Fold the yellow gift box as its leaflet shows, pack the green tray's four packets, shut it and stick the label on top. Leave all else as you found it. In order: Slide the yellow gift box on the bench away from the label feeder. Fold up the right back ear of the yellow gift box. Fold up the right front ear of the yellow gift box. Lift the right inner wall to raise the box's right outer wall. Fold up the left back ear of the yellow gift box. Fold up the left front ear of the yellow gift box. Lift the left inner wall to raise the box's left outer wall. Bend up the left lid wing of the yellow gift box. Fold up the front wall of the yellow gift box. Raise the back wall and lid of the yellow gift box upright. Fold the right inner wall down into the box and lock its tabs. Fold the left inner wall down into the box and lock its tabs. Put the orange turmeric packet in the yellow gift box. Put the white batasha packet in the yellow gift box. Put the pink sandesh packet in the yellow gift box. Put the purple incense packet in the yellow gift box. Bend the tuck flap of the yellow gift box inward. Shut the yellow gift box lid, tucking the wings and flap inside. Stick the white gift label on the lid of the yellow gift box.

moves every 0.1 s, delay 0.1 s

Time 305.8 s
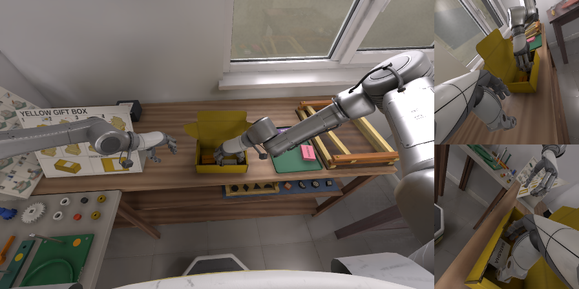C551 R515661355500600509400500499077t511504634i525597636m506597635r488598631e599550329 L450641348511599509423514437049t513482634i525417635m507417635r489416631e359563283

R507473500499503500500
R513484501499506500500
R518492501500508500500
R522496501500510500500
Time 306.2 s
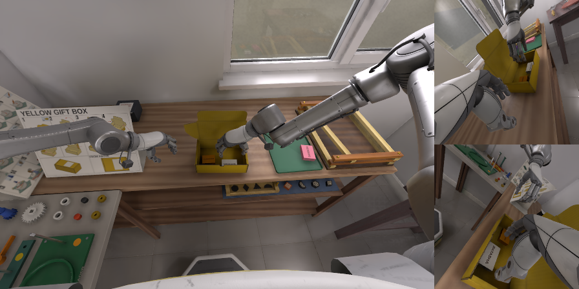C551 R518648355500600509400500504077t511504634i525597636m506597635r488598631e602538327 L450641348511599509423514437049t513482634i525417635m507417635r489416631e360563283

R528497502500514500500
R534498503500517500500
R537498503500518500500e532510477
R538498504500519500500e529507477
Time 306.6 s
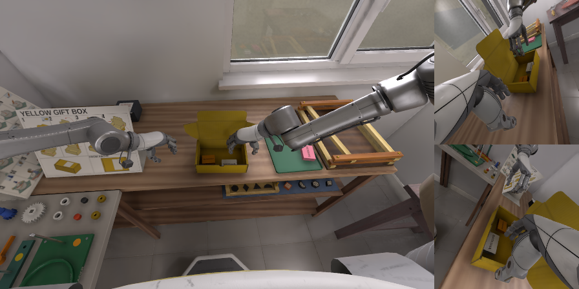C551 R530647356502600508403500524077t511504634i525597636m506598635r488598631e615541319 L450641348511599509423514437049t513482634i525417635m507417635r489416631e359563283

R537499504500519500500e528508476
R537500504501518500500i500501500r500501500
R537500505500518500500
R537500506500519500500t500499500m500501500r500502500
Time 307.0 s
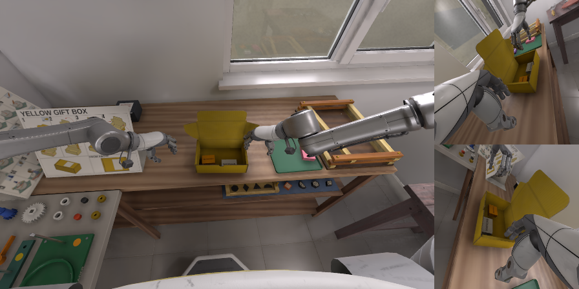C551 R546647359504600507413500550077t511504634i525597636m506597635r488598631e628545308 L450641348511599509423514437049t513482634i525417635m507417635r489416631e359563283

R536502506500519499500i500501500r500501500
R535503506501519499500t500498500i500502500m500502500r500502500
R534503507501519500500
R534504507500519500500t500498500i500502500m500502500r500502500
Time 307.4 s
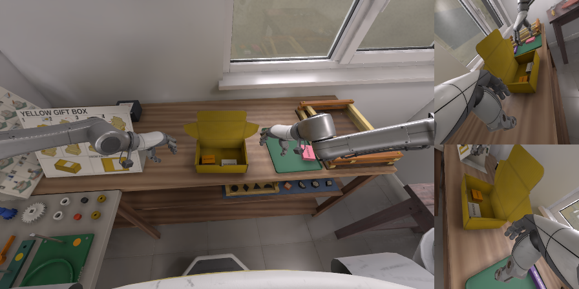C551 R562648362506600506431500573079t511503634i525599636m506599635r488600631e636548298 L450641348511599509423514437049t513482634i525417635m507417635r489416631e359563283

R534505507500519500500t500498500m500502500
R534505507500519499500t500498500i500502500m500503500r500502500e506504490
R534505508501518499500t500498500e504503493
R533504508501518500500t500498500i500502500m500502500r500502500e503502495
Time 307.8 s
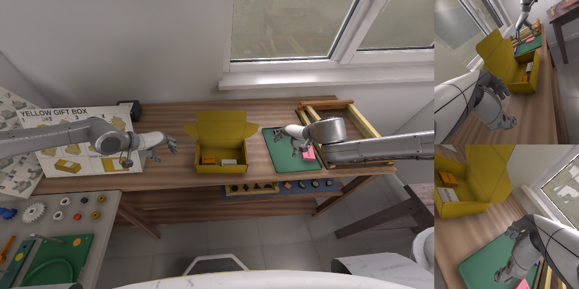C551 R577650365507600503455500589084t510501634i525601636m507601635r488602631e640551291 L450641348511599509423514437049t513482634i525417635m507417635r489416631e359563283

R534505507500519500500t500498500i500502500r500502500e503505495
R533505508500519499500t500498500i500502500m500502500r500503500e502506496
R533505508500519499500t500498500i500502500m500502500e501506498
R533504508501519500500t500498500i500502500m500503500r500502500e500504500
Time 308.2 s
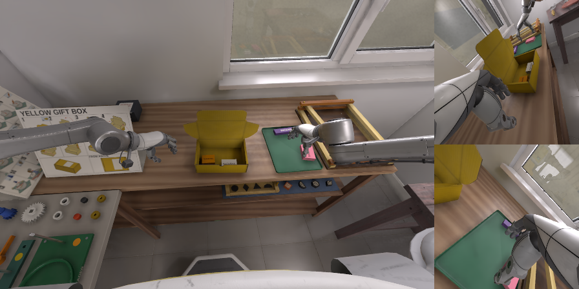C551 R592652369508600501482500598089t510498634i525604636m507603635r488604631e642552288 L450641348511599509423514437049t513482634i525417635m507417635r489416631e359563283

R534505507500519499500
R531504507500517499500t500499500
R518502504501510500500
R505500501
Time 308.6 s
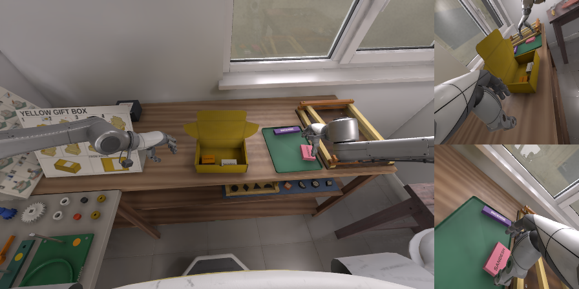C551 R607654372508600499510501599094t510496634i525606636m507606635r488606631e642553287 L450641348511599509423514437049t513482634i525417635m507417635r489416631e359563283

R500499499500500499500
hold
hold
hold
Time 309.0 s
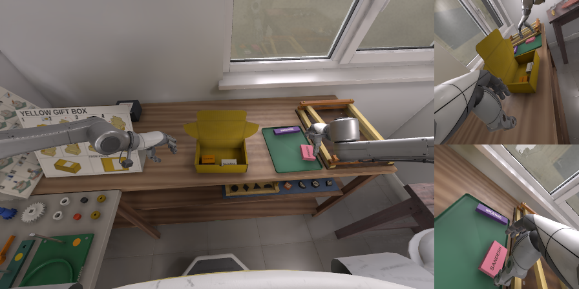C551 R609655373509600499513500599094t510496634i525606636m507606635r488606631e642553287 L450641348511599509423514437049t513482634i525417635m507417635r489416631e359563283

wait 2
R498498498
hold
R500499499
hold
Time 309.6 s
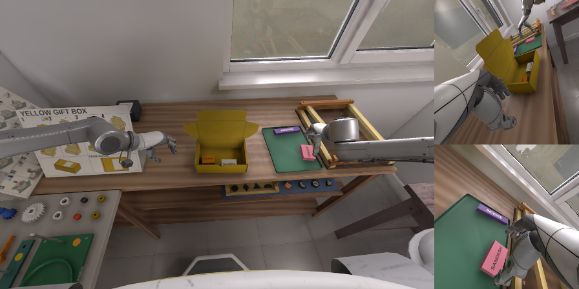C551 R608654372509600499513500599094t510496634i525606636m507606635r488606631e642553287 L450641348511599509423514437049t513482634i525417635m507417635r489416631e359563283

hold
R500514498500501500500
R500528498
R500528498e493521507
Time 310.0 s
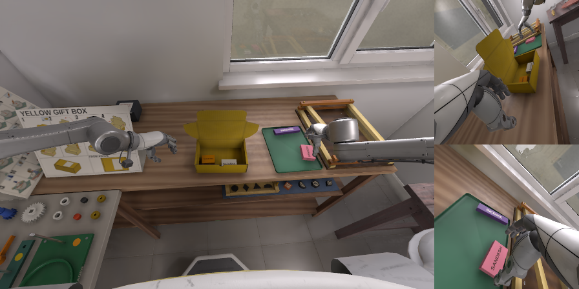C551 R608657372509600499514500599094t510496634i525606636m507606635r488606631e642555288 L450641348511599509423514437049t513482634i525417635m507417635r489416631e359563283

R500520498e494513506
R500513498e496509504
R500508498e498510501
R500503498500501500500e498505502
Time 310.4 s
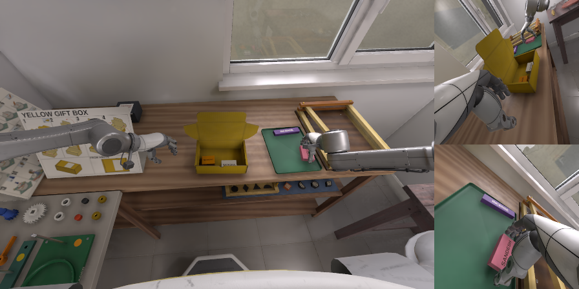C551 R608669372509600498514500599094t510496634i525606636m507606635r488606631e640563290 L450643348511599509423514437049t513482634i525417635m507417635r489416631e359564283

hold
hold
Rt500501500i500499500m500499500r500499500
Rt501504500i500496500m500495500r500495500
hold
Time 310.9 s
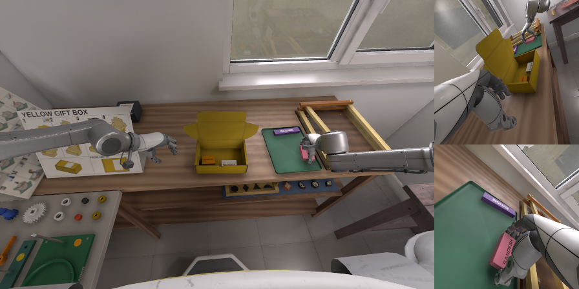C551 R609670372509600498515501599092t510497634i525605636m507606635r488606631e640564290 L450643348511599509423514437049t513482634i525417635m507417635r489416631e359564283

Rt501504500i500496500m500495500r500495500
Rt501504500i500496500m500495500r500495500
Rt501504500m500495500r500495500
Rt501504500i500496500m500495500r500495500
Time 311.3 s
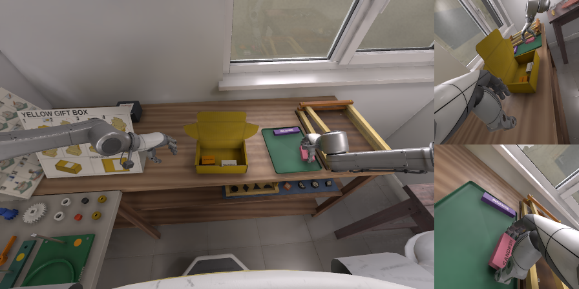C551 R609670372509600498515500599080t511503634i525599636m507599635r488598631e640564290 L450643348511599509423514437049t513482634i525417635m507417635r489416631e359564283

Rt500499500i500496500m500495500r500495500
Ri500496500m500501500r500501500
Ri500496500
Ri500501500m500500499r501500500
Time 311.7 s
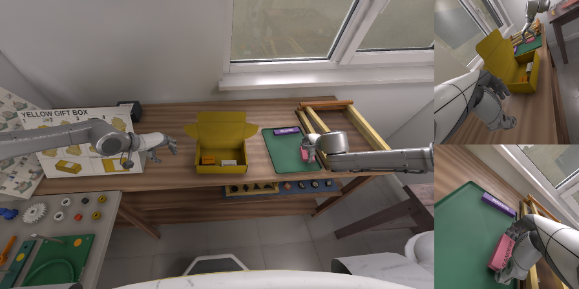C551 R609670372509600498515501599079t510501634i525595636m506597636r488596631e640564290 L450643348511599509423514437049t513482634i525417635m507417635r489416631e359564283

Rt500507501i499499500m500497500r500499500
Rt501512501i499496500m500495500
Rt500514500i499493500m500495500r500498500
Rt500513500i500492500
Rt500512500
Rt500512500r500498500
Rt500512500
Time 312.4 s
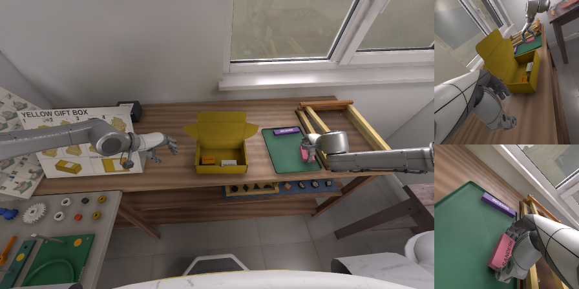C551 R609670372509600498515500599075t511504634i525595636m507595635r489596631e640564290 L450643348511599509423514437049t513482634i525417635m507417635r489416631e359564283

Rt500512500
Rt500512500
R499498499t499512500
R499493499t499512500
R500486500t499513500
R500474499t499513500
R497463498501499500500t499512500
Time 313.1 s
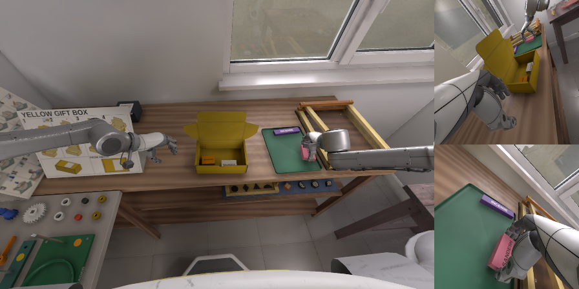C551 R609666372509600498515501599075t511504634i525595636m507595635r489596631e640562289 L450643348511599509423514437049t513482634i525417635m507417635r489416631e359564283

R489462496500494500500t499512500
R481469494500489500500t499512500
R474480492500485500500t499513500
R470489492500483500500t499513500e498494505
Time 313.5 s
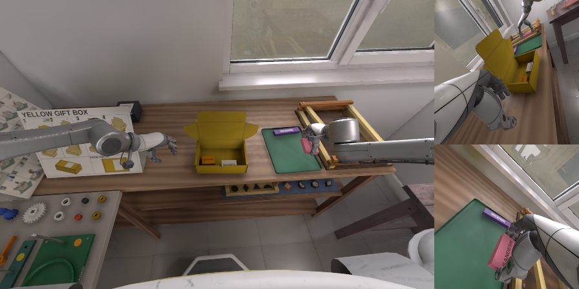C551 R601651370509600500500500600075t511504634i525595636m507595635r489596631e643552286 L450642348511599509423514437049t513482634i525417635m507417635r489416631e359564283

R469495491500482500500t499513500e497497507
R468496490500482500500t499512500e496497508
R469497490500482500500t499512500e496500508
R469496490499482501500t499512500
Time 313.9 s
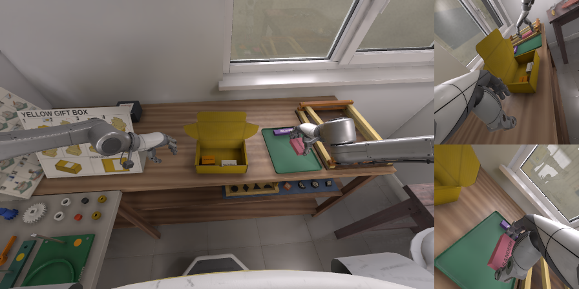C551 R589650367509600503476500597075t511504634i525595636m507595635r489596631e642551287 L450643348511599509423514437049t513482634i525417635m507417635r489416631e359564283

R469497490499482501500t499513500
R468496491500483500500t499513500
R469497491500483500500t499512500
R469497491500482501500t498512500
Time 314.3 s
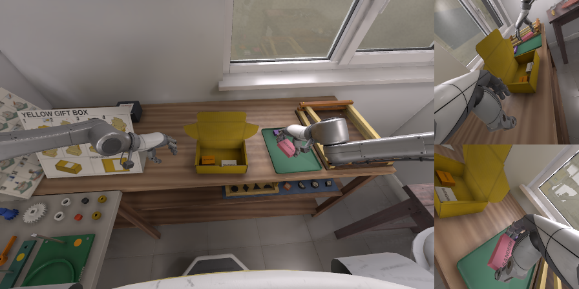C551 R575649363508600504451500587075t511504634i525595636m507595635r489596631e641550291 L450643348511599509423514437049t513482634i525417635m507417635r489416631e359564283

R468497492500482501500t498512500
R468497493500483500500t498513500
R468497494500483500500t498513500
R467498495500482500500t498512500e482492524
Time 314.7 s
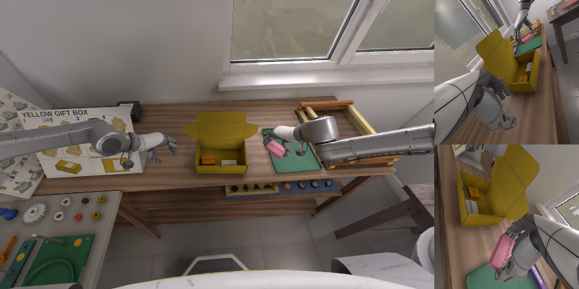C551 R562648361506600506430500571075t511504634i525595636m507595635r489596631e637550296 L450643348511599509423514437049t513482634i525417635m507417635r489416631e359564283

R467498497500482500500t498512500e478490527 Le501502501
R466498498500482500500t498512500
R465499499499483500500t498513500
R464499500500483500500t498513500
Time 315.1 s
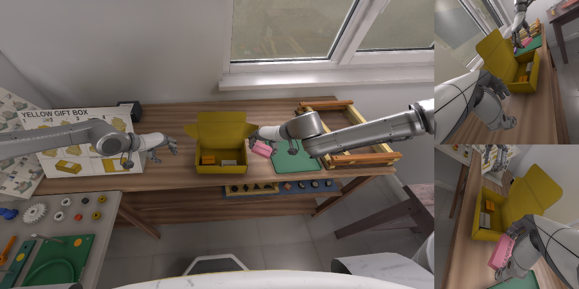C551 R547648360505600508413500549075t511504634i525595636m507595635r489596631e629546307 L450643348511599509423514437049t513482634i525417635m507417635r489416631e359564283

R464500502500482500500t498512500
R464501503500482501500t498512500
R463501504500483501500t498512500
R463500504500483500500t498512500
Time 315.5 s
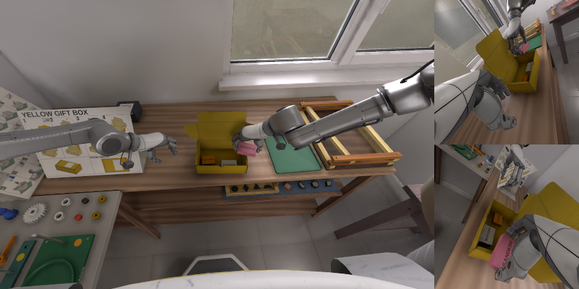C551 R531649361502600509403500524075t511504634i525595636m507595635r489596631e615542319 L450643348511599509423514437049t513482634i525417635m507417635r489416631e359564283

R463500504500483500500t498512500
R466500504500484500500t498512500
R480500501500490500500t498512500i500493500
R494499499t498512500
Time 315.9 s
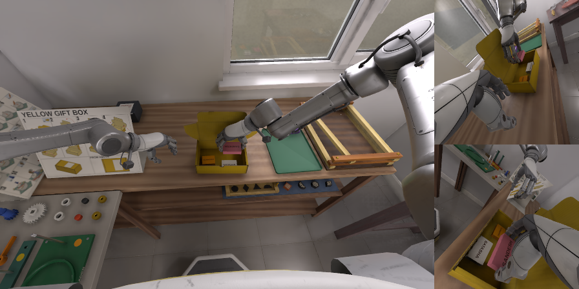C551 R516649363500600509400500500075t511504634i525595636m507595635r489596631e596537330 L450643348511599509423514437049t513482634i525417635m507417635r489416631e360564283

Rt497512500
Rt497513500
R501499499t497513500
Rt497512500
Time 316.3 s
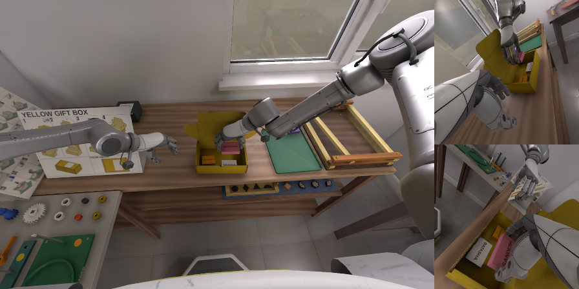C551 R515650363500600509400500499075t511504634i525595635m507595635r489596631e593537331 L450643348511599509423514437049t513482634i525417635m507417635r489416631e359564283

Rt497512500
R501499499t497512500
Rt497513500
R501499499t497513500
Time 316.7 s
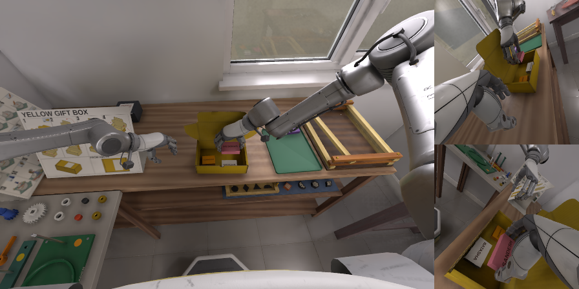C551 R515650364500600509400500499075t511504634i525595635m507595635r489596631e593537331 L450643348511599509423514437049t513482634i525417635m507417635r489416631e360564283

Rt497512500
Rt497512500m500495499
R499506499t497512500
R497519499500501500500t497513500
R497528500t497513500m500496500
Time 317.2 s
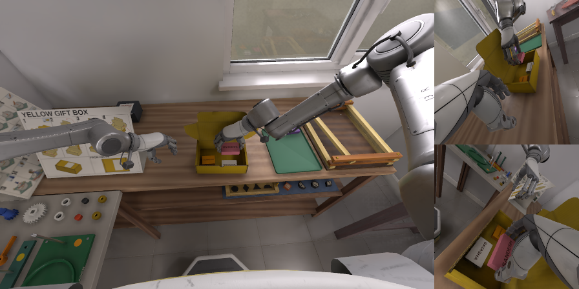C551 R515652364500600508400500499075t511503634i525595635m507595635r489596631e593538331 L450643348511599509423514437049t513482634i525417635m507417635r489416631e360564283

R499532502t497513500r500498500
R500529505t497513500
R500524505t497513500
R500518504t497513500
